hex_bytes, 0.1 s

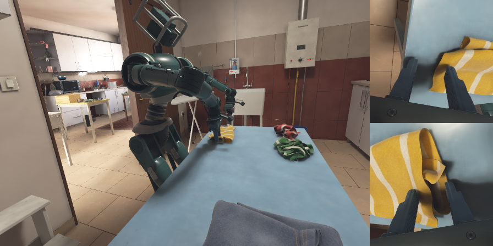R 153 339 943, 13 95 30, -38 32 -87, 38. L 282 341 1225, -13 95 -30, -37 -32 -87, 38. Base. Camera 1172, -2 25 97, 100 8 0

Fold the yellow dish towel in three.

7FE8447E07A87FF801A707FC7C57DD8587FE801A6B800800800
